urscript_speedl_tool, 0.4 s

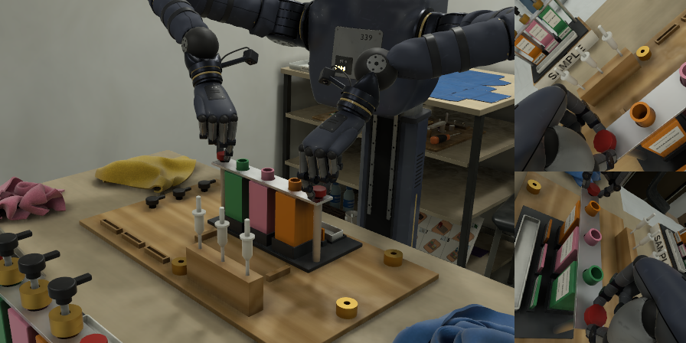R -64 413 1211, 0 100 0, 34 0 -94, 10, tips 12 29 124, 16 63 125, 6 44 66, -10 41 58, -21 40 53. L 106 416 1027, 0 100 1, 81 -1 59, 10, tips 16 -30 124, 15 -65 125, 7 -44 63, -9 -41 57, -21 -40 52. Base. Camera 1371, 0 35 94, 100 0 0

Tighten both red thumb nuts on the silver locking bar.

speedl(in_tool([-0.002, 0.000, 0.000, 0.00, 0.00, 1.22]), a=5) # right
rq_move(255) # right
set_thumb([0.000, 0.000, 0.000]) # right
set_index([0.000, 0.000, 0.000]) # right
set_middle([0.000, 0.003, -0.004]) # right
set_ring([-0.002, 0.002, -0.002]) # right
set_little([0.000, 0.000, 0.000]) # right
speedl(in_tool([0.002, -0.002, -0.001, -0.02, -0.01, 1.15]), a=5) # left
rq_move(255) # left
set_thumb([-0.003, 0.014, 0.006]) # left
set_index([-0.001, -0.016, 0.008]) # left
set_middle([0.000, -0.003, 0.000]) # left
set_ring([-0.002, -0.002, -0.003]) # left
set_little([0.000, 0.000, 0.000]) # left
set_base([0.000, 0.000, 0.000])
